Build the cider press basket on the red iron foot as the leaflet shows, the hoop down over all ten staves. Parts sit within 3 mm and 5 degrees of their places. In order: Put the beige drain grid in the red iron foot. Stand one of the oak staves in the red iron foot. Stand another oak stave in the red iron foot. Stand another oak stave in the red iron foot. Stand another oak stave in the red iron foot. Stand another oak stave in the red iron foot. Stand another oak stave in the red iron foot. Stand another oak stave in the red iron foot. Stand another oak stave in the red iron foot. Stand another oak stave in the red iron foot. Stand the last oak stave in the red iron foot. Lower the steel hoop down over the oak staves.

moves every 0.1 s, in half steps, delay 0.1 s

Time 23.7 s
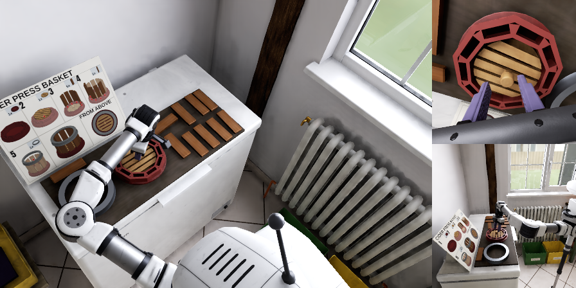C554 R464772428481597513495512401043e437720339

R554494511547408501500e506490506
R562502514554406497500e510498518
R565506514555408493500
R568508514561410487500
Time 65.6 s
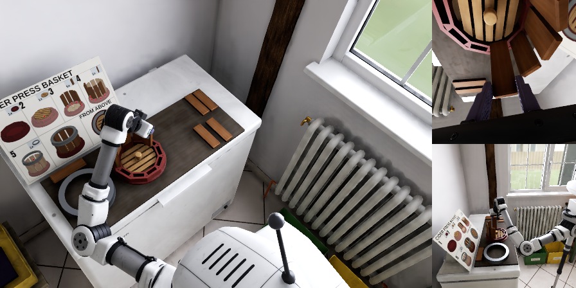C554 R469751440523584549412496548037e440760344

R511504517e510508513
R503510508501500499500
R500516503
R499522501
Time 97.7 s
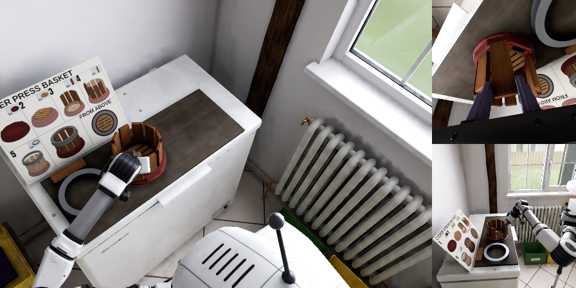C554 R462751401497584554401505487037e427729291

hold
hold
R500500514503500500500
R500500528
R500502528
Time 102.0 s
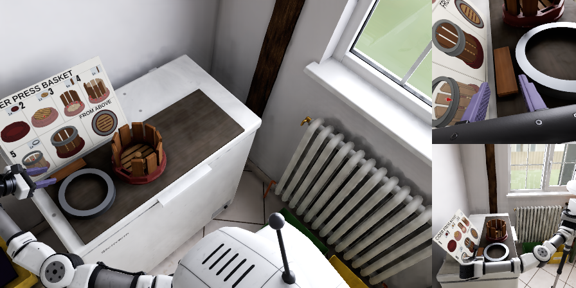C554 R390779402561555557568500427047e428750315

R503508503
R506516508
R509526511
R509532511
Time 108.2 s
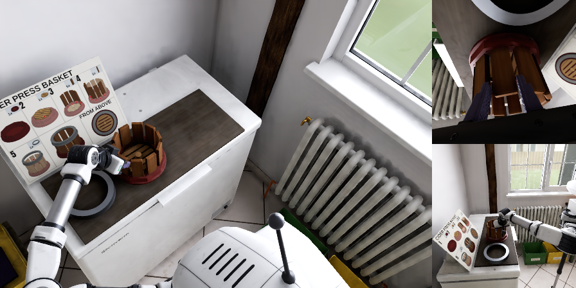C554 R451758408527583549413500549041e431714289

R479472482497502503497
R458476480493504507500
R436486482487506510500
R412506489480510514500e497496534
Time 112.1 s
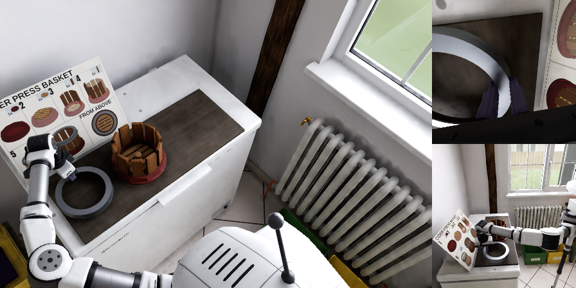C554 R406777403510598514423499564018e430716309

R510388507
R518390513
R533402527
R545418540e514482542
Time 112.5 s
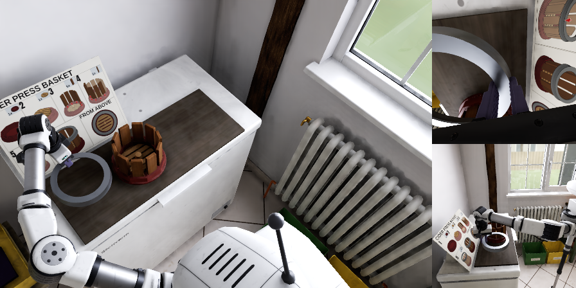C554 R409755405510598514423499564018e434706314

R559438554e511500554
R567460564
R577480571
R579492573
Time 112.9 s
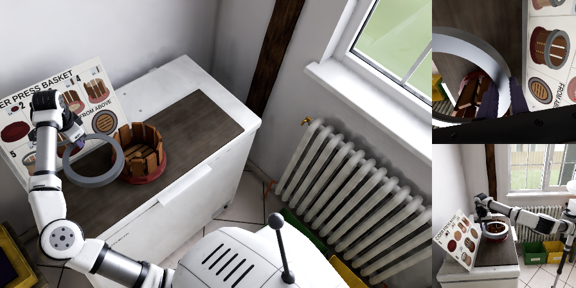C554 R421743417510599514423499564018e437705325

R581508575
R578516572
R569522564
R558522552
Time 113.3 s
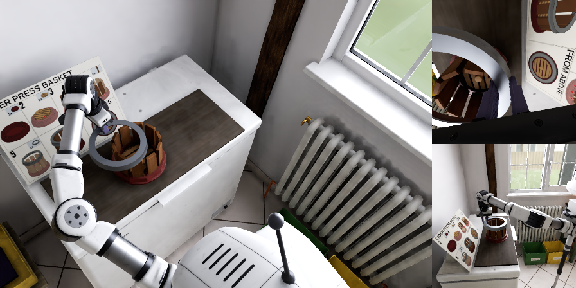C554 R438746433510599514423499564018e442706338

R541518535
R526510523
R513504510
hold
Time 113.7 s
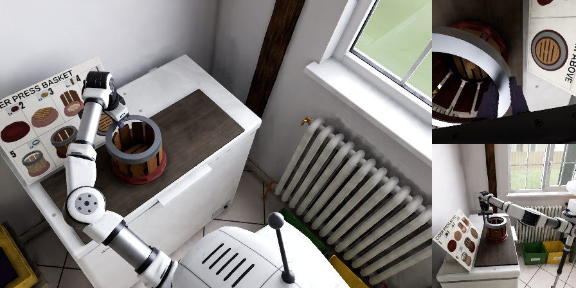C554 R445750440510599514423499564018e444707343

hold
R500496497497500497500
hold
hold
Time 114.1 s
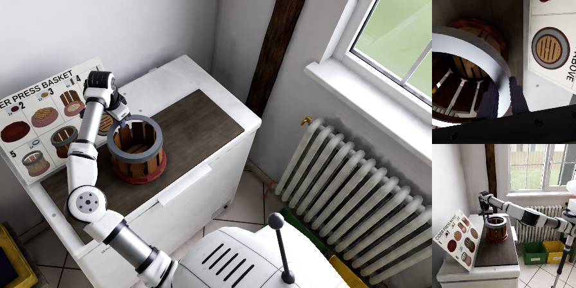C554 R446750440510599513423499564018e444707343

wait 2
R500496497499500496500
R501496496
hold
R501496499
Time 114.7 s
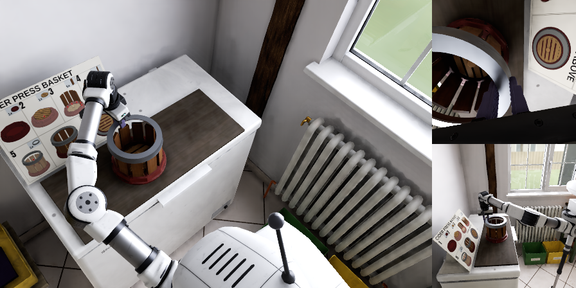C554 R446750440511598514423500564018e444707343

hold
hold
R504500501497500497500
R507506504494500497500
R507514504
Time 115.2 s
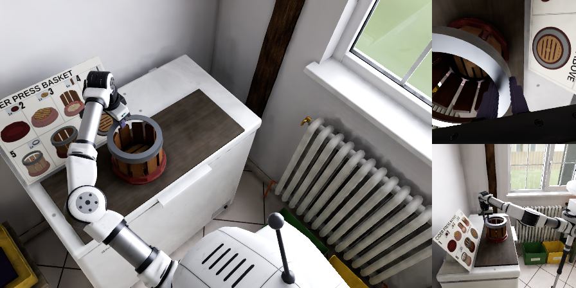C554 R446750440512598513423501564018e445708344

R504520501
R501522499
R500520497
R500518497
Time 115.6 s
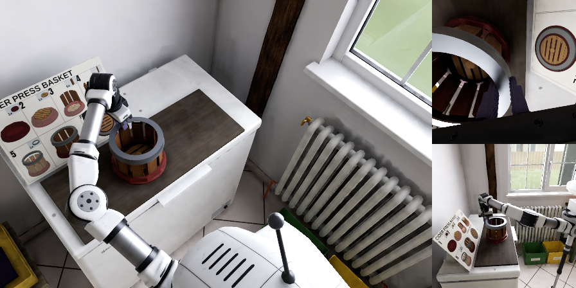C554 R447755441512599512423501564018e444710344

R501516499
R501508499
hold
hold
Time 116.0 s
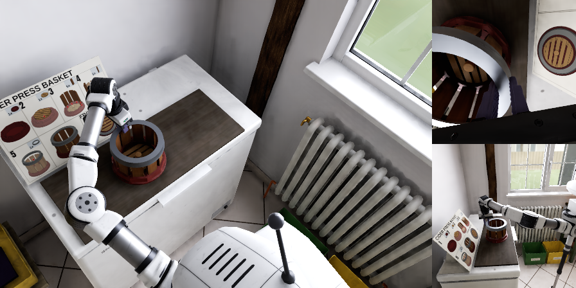C554 R447758441512599512423502564017e443711344

R499500499497500497515
R500502500500500500500
hold
hold
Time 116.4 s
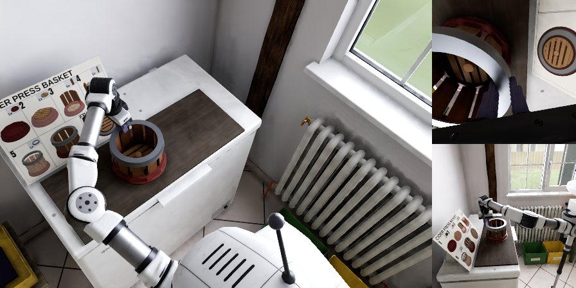C554 R447758441512599512423501564021e443711344

hold
hold
hold
R500494500
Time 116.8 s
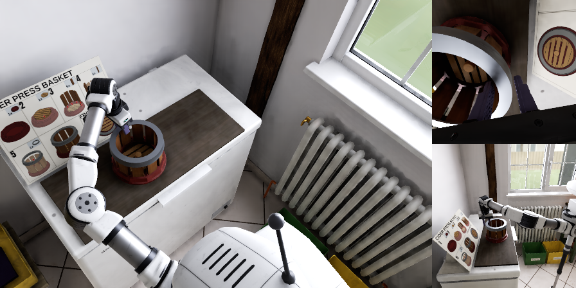C554 R447758441512599512423501564032e443711344

R500486500
R500468497
R501452493500500500527
R504432484
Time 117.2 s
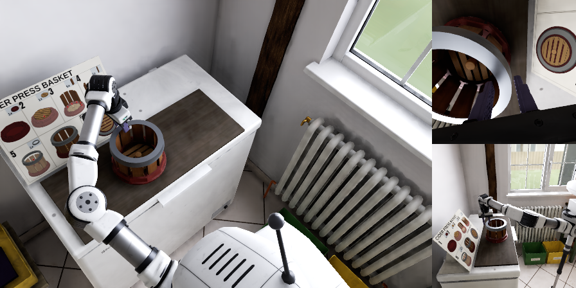C554 R447752440512599512423502564032e444708344

R507416473
R508410463
R510416459
R508436463
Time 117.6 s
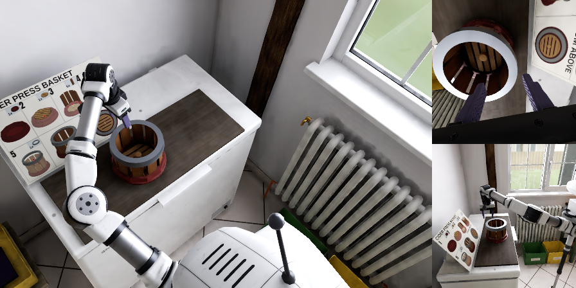C554 R448735433512599512423501564059e446700339

R506456475
R504476487
R501490493
hold
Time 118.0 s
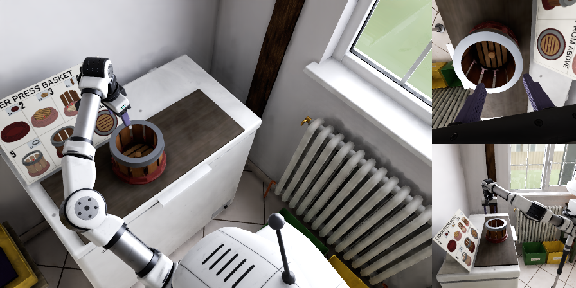C554 R449728430512599512423501564059e446696336

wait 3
R499502501
R500502503
hold
hold
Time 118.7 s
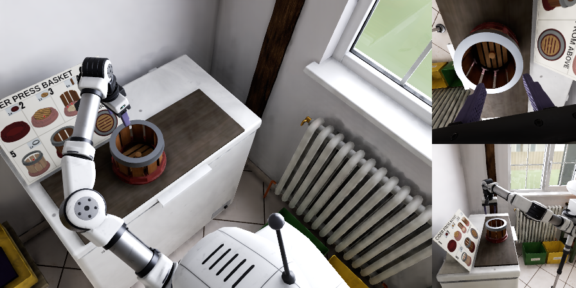C554 R449729430512599512423502564059e446697336

hold
hold
hold
hold
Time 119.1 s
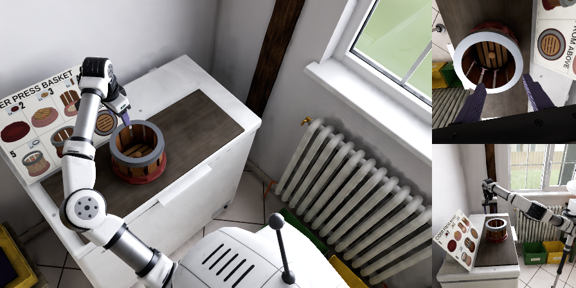C554 R449729430512599512423502564059e446697336

hold
hold
hold
hold
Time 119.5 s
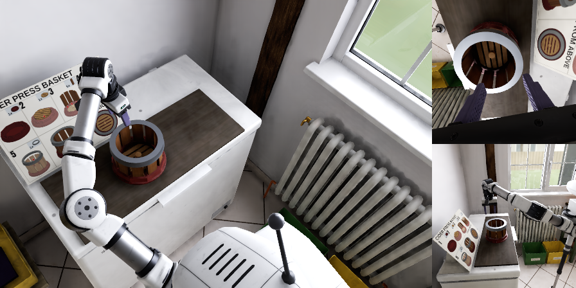C554 R449729430512599512423502564059e446697336

done
